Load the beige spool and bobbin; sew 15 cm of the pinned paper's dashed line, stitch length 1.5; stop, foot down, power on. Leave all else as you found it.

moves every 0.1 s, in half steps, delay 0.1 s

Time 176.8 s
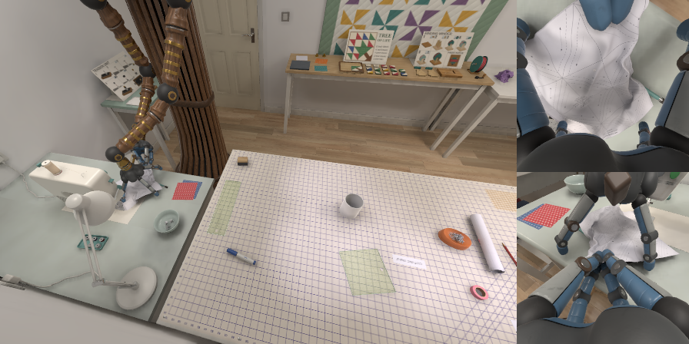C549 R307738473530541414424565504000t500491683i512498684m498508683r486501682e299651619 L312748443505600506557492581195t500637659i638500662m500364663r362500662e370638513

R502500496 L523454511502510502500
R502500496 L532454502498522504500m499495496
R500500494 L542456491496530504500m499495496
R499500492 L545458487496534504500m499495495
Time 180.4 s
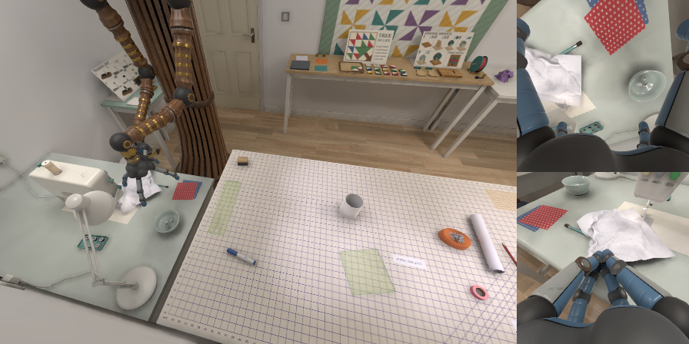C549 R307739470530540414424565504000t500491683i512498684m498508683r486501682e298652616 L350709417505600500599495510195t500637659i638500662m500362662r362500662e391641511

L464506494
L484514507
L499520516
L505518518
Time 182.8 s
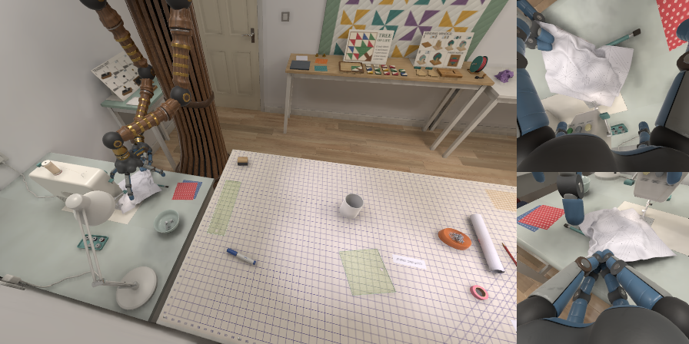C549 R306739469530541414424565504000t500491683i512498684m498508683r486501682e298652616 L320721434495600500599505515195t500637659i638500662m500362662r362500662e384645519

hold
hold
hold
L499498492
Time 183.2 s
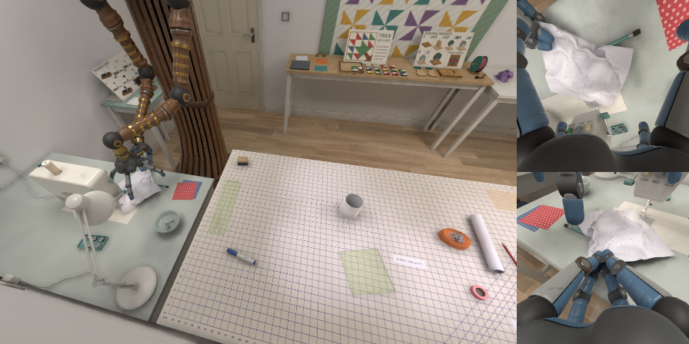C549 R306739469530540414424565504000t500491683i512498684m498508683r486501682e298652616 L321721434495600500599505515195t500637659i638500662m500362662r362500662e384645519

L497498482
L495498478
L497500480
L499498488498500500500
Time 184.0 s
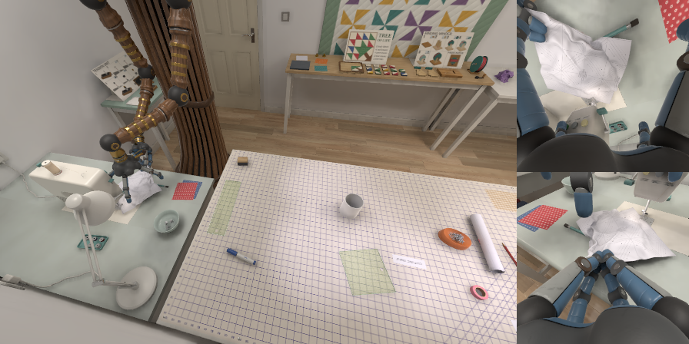C549 R306739469530540414424565504000t500491683i512498684m498508683r486501682e298652616 L320721430495600499599505514195t500637659i638500662m501363662r362500662e383643516

L506498526m500499500
L503500518
hold
hold
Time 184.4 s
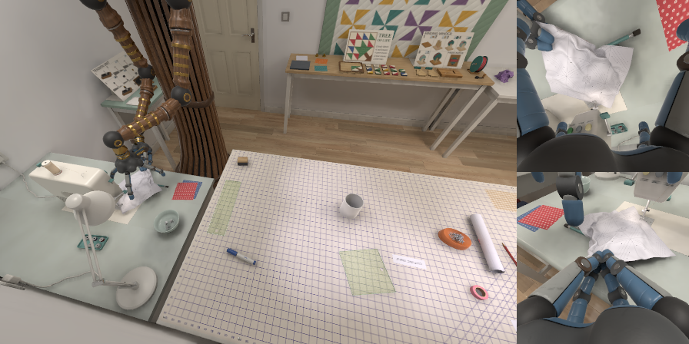C549 R306739469530540414424565504000t500491683i512498684m498508683r486501682e298652616 L321721434495600499599505515195t500637659i638500662m500361662r362500662e385645520

hold
hold
hold
hold
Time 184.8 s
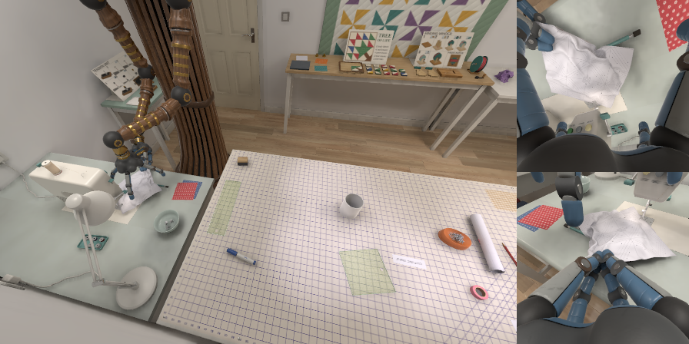C549 R306739469530540414424565504000t500491683i512498684m498508683r486501682e298652616 L321721434495600499599505515195t500637659i638500662m500361662r362500662e385645520

hold
hold
hold
R506498502500502500500
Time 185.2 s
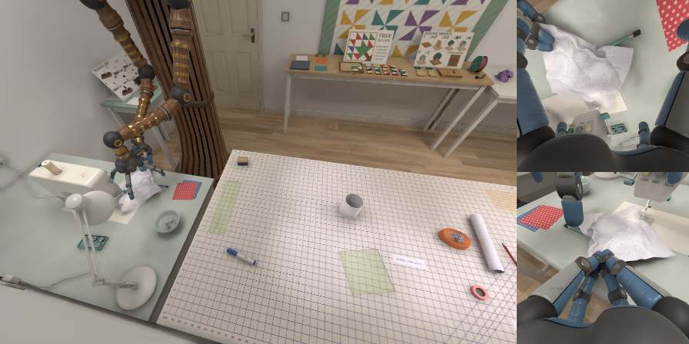C549 R306739469530540414424565504000t500491683i512498684m498508683r486501682e298652616 L321721434495600499599505515195t500637659i638500662m500361662r362500662e385645520

R510498499500504500500
R512498499500504500500
R512500499500504500500
R512498499500504500500
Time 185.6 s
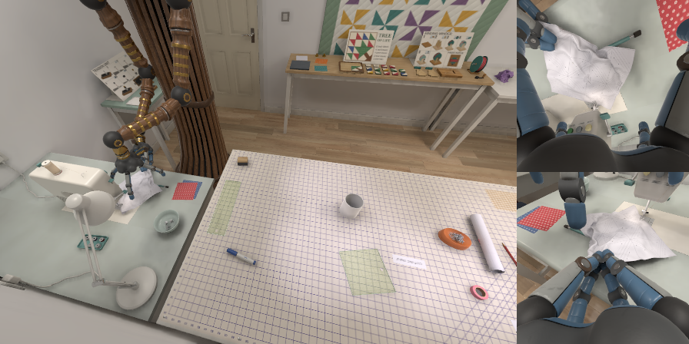C549 R308739469528541413424565506000t500491683i512498684m498508683r486501682e298652616 L321721434495600499599505515195t500637659i638500662m500361662r362500662e385645520

R512498497500504500500
R512500497500504500500
R512500499500504500500
R512498499500504500500
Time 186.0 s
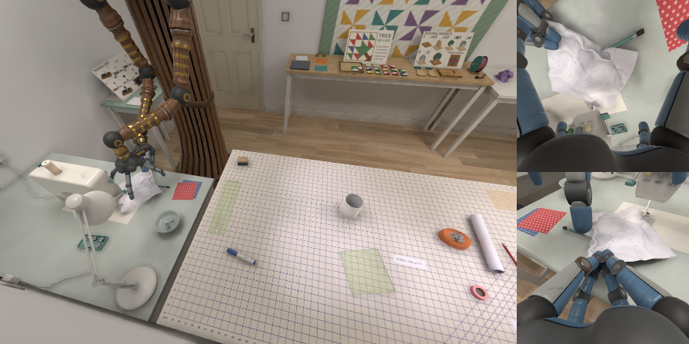C549 R310739468526541412424565508000t500491683i512498684m498508683r486501682e299652616 L321721434495600499599505515195t500637659i638500662m500361662r362500662e385645520

R512498499500504500500
hold
hold
hold
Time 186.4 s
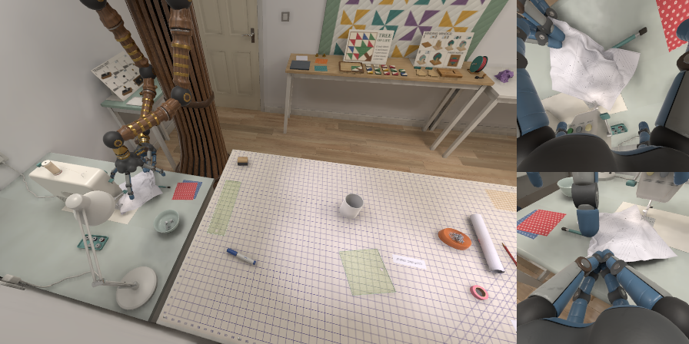C549 R312739467523541412425565510000t500491683i512498684m498508683r486501682e300652616 L321721434495600499599505515195t500637659i638500662m500361662r362500662e385645520

hold
hold
hold
hold
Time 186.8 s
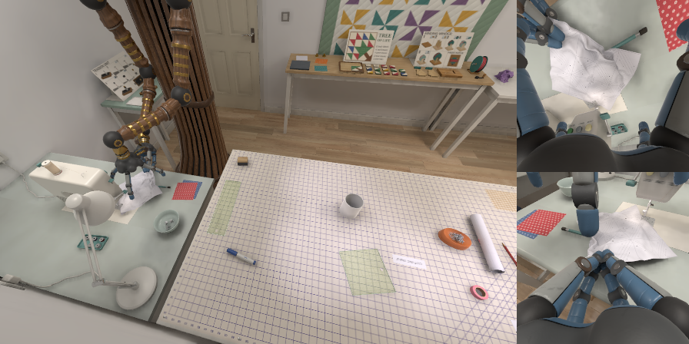C549 R312739467523541412425565510000t500491683i512498684m498508683r486501682e300652616 L321721434495600499599505515195t500637659i638500662m500361662r362500662e385645520

hold
R502498502
R502498500
hold
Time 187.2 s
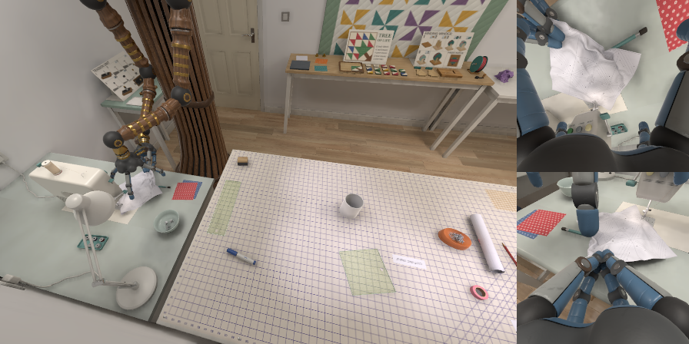C549 R312739467523541412425565510000t500491683i512498684m498508683r486501682e300652616 L321721434495600499599505515195t500637659i638500662m500361662r362500662e385645520

hold
R502500500
hold
R500498500
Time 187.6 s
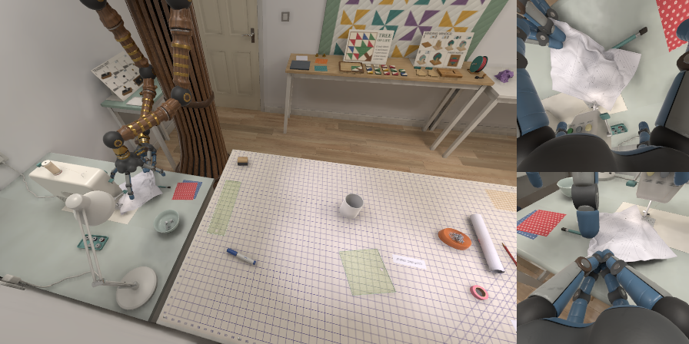C549 R312739467523541412425565510000t500491683i512498684m498508683r486501682e300652615 L321721434495600499599505515195t500637659i638500662m500361662r362500662e385645520

R500498500
R502498500500502500500
hold
hold
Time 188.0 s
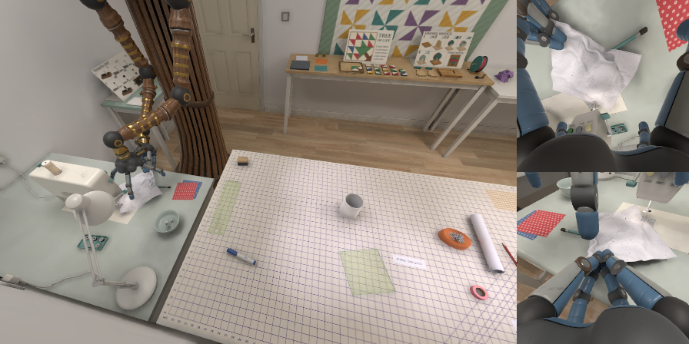C549 R312739466523541412425565511000t500491683i512498684m498508683r486501682e300652615 L321721434495600499599505515195t500637659i638500662m500361662r362500662e385645520

hold
hold
hold
hold
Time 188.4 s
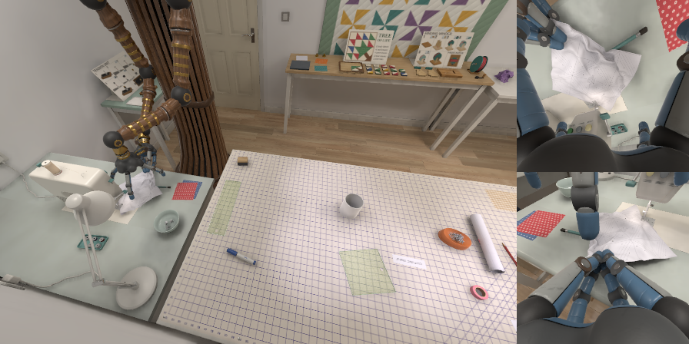C549 R313739466522541411425565511000t500491683i512498684m498508683r486501682e300652615 L321721434495600499599505515195t500637659i638500662m500361662r362500662e385645520

hold
hold
R500500500
hold
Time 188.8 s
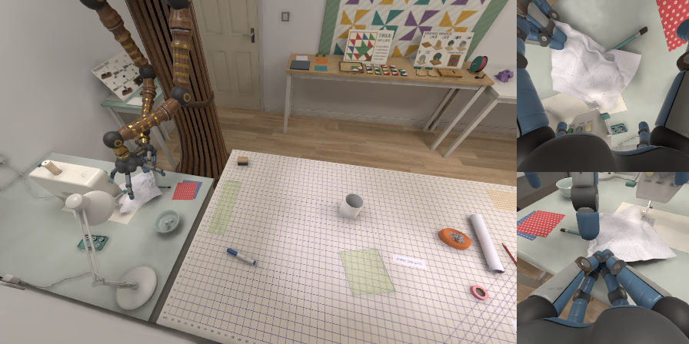C549 R313739466522541411425565511000t500491683i512498684m498508683r486501682e300652615 L321721434495600499599505515195t500637659i638500662m500361662r362500662e385645520

R498498500
hold
R498498500
R498500500500498500500
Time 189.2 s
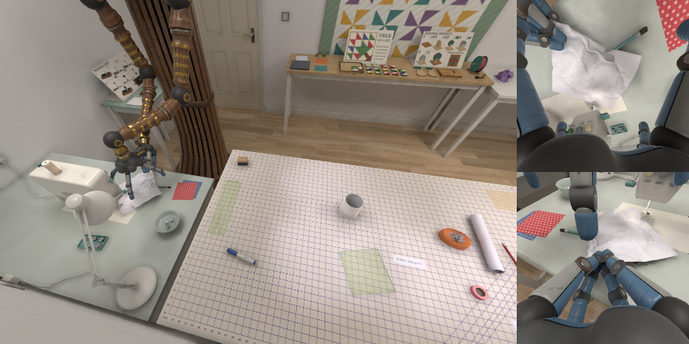C549 R312739466522541411425565511000t500491683i512498684m498508683r486501682e300652615 L321721434495600499599505515195t500637659i638500662m500361662r362500662e385645520

hold
hold
R498498500
hold
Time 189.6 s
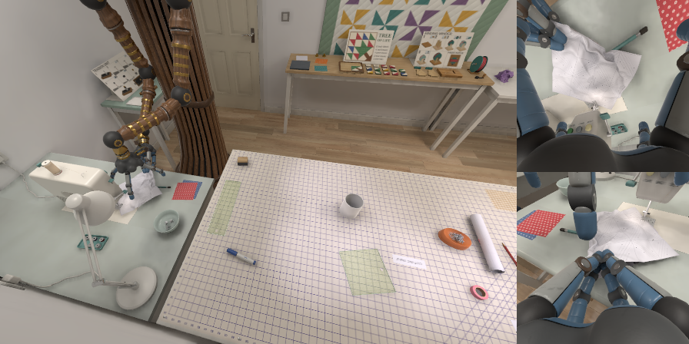C549 R312739466523541412425565510000t500491683i512498684m498508683r486501682e299652615 L321721434495600499599505515195t500637659i638500662m500361662r362500662e385645520

hold
hold
hold
hold
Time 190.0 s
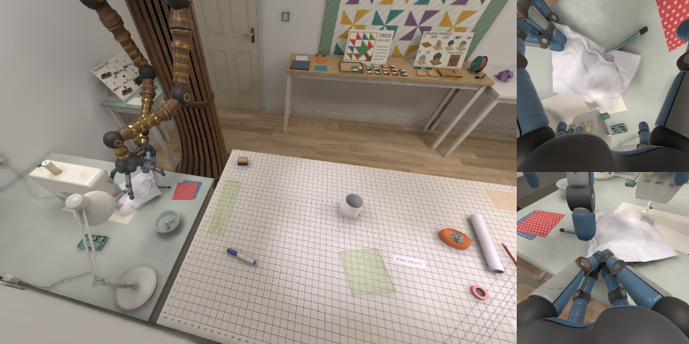C549 R312739466523541412425565510000t500491683i512498684m498508683r486501682e299652615 L321721434495600499599505515195t500637659i638500662m500361662r362500662e385645520

hold
hold
hold
R498498502
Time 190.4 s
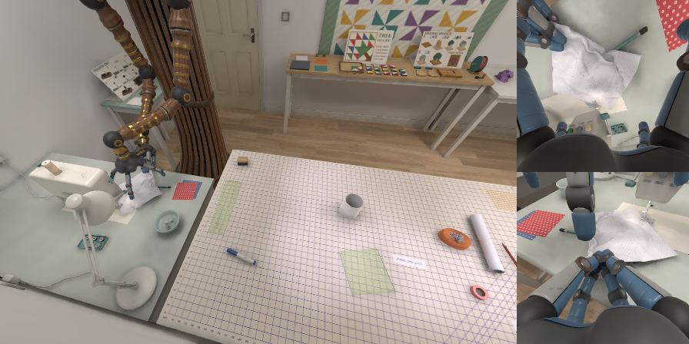C549 R312739466523541412425565510000t500491683i512498684m498508683r486501682e299652615 L321721434495600499599505515195t500637659i638500662m500361662r362500662e385645520

R498498502498498500500
R498500502
R496500502
R496498502
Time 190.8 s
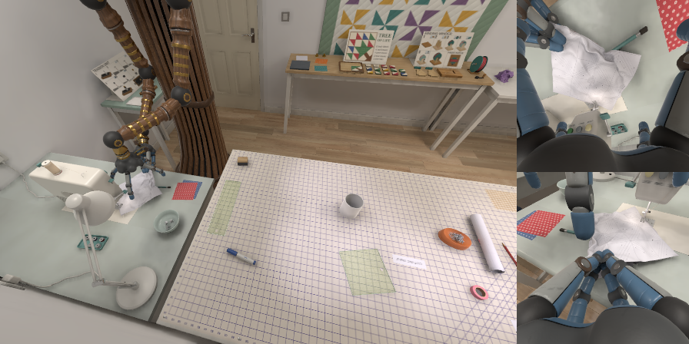C549 R311739466524540412424565509000t500491683i512498684m498508683r486501682e299652614 L321721434495600499599505515195t500637659i638500662m500361662r362500662e385645520

R496498502500498502500
hold
R498498500500498500500
R498498500
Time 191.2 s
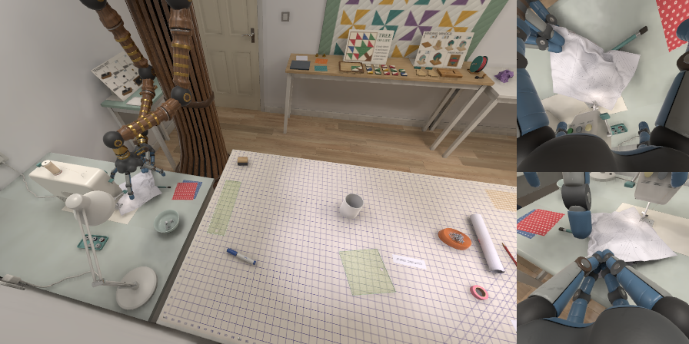C549 R310739466524540412424564508000t500491683i512498684m498508683r486501682e299652615 L321721434495600499599505515195t500637659i638500662m500361662r362500662e385645520

R496500502
R498500502
hold
hold
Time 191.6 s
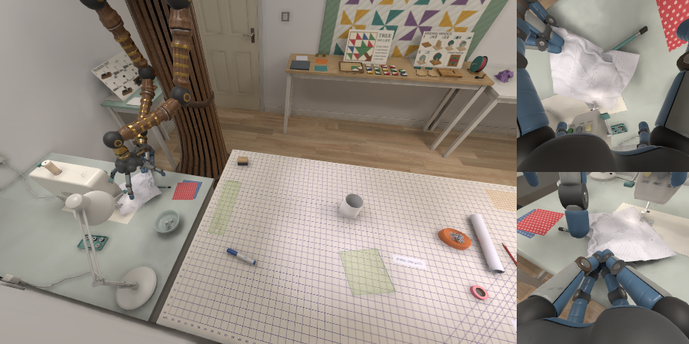C549 R310739466525540412424564508000t500491683i512498684m498508683r486501682e299652614 L321721434495600499599505515195t500637659i638500662m500361662r362500662e385645520

hold
hold
hold
hold
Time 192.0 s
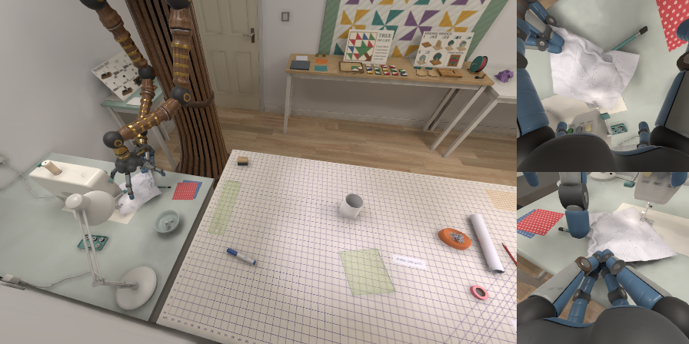C549 R310739466525540412424564508000t500491683i512498684m498508683r486501682e299652614 L321721434495600499599505515195t500637659i638500662m500361662r362500662e385645520

hold
hold
R500498502
hold
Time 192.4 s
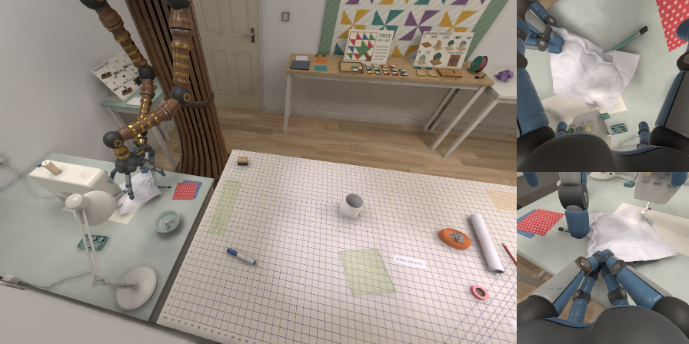C549 R310739466525540412424564508000t500491683i512498684m498508683r486501682e299652614 L321721434495600499599505515195t500637659i638500662m500361662r362500662e385645520

R500498500
hold
hold
R500500500
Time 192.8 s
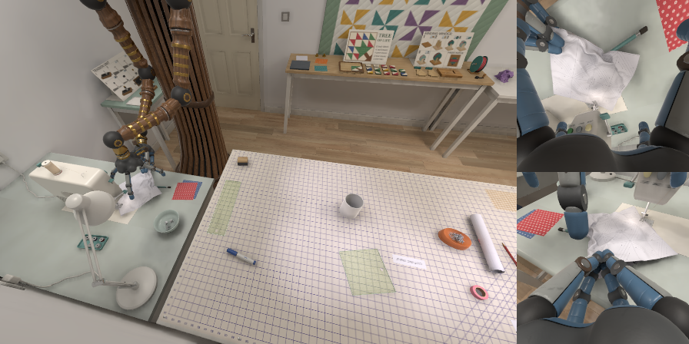C549 R310739465525540412424564508000t500491683i512498684m498508683r486501682e298652614 L321721434495600499599505515195t500637659i638500662m500361662r362500662e385645520

hold
R500498500
hold
hold
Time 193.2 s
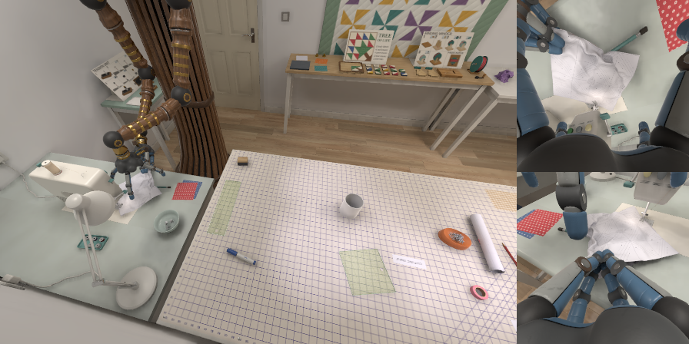C549 R310739465525540412424565508000t500491683i512498684m498508683r486501682e298653614 L321721434495600499599505515195t500637659i638500662m500361662r362500662e385645520

hold
hold
hold
hold
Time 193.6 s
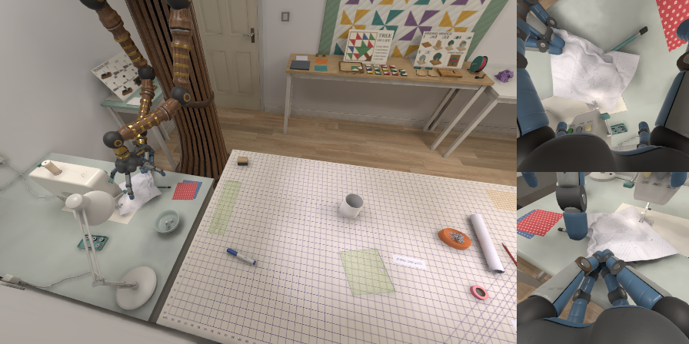C549 R310739465525540412424564508000t500491683i512498684m498508683r486501682e298653614 L321721434495600499599505515195t500637659i638500662m500361662r362500662e385645520

hold
hold
R500498500500498500500
R498498500
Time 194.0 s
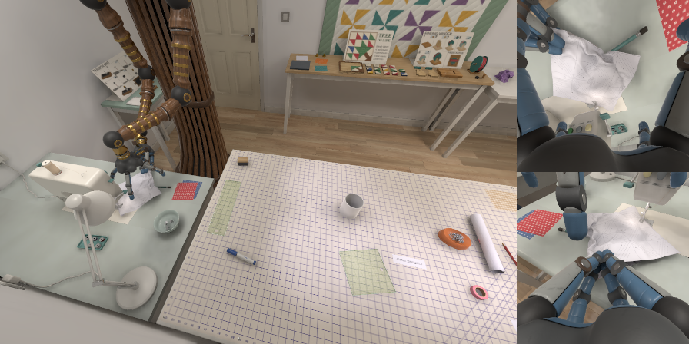C549 R310739465525540412424564508000t500491683i512498684m498508683r486501682e298653614 L321721434495600499599505515195t500637659i638500662m500361662r362500662e385645520

hold
hold
R500500502
R498500500
